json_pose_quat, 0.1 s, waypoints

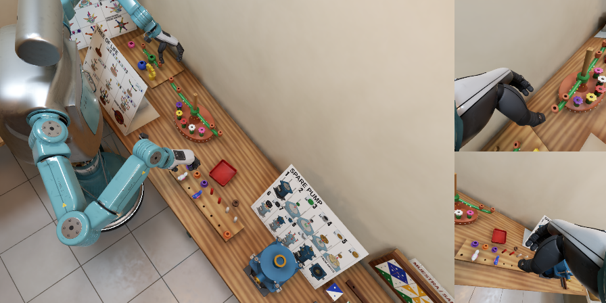R 441 -329 368, 0 0 -100, 99 13 0, 34, tips 15 22 124, 21 71 125, 4 71 126. L 457 247 244, -3 -32 -95, -98 -16 9, 56, tips 15 -11 124, 21 -82 125, 4 -82 125. Base. Camera 387 -848 1532, 16 43 -89, 98 -18 10
{"right": {"position": [0.441, -0.329, 0.368], "rotation": [0.002, -0.658, -0.753, -0.001], "gripper": 0.034, "thumb": [0.015, 0.022, 0.124], "index": [0.021, 0.071, 0.125], "middle": [0.004, 0.071, 0.126]}, "left": {"position": [0.457, 0.247, 0.244], "rotation": [0.136, 0.755, -0.635, 0.092], "gripper": 0.056, "thumb": [0.015, -0.011, 0.124], "index": [0.021, -0.082, 0.125], "middle": [0.004, -0.082, 0.125]}, "base": [0.000, 0.000, 0.000]}

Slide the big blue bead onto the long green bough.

{"right": {"rotation": [0.002, -0.655, -0.756, 0.001], "index": [0.021, 0.070, 0.125]}, "left": {"position": [0.399, 0.318, 0.214], "rotation": [0.166, 0.657, -0.733, 0.057]}, "base": [0.000, -0.001, 0.000]}
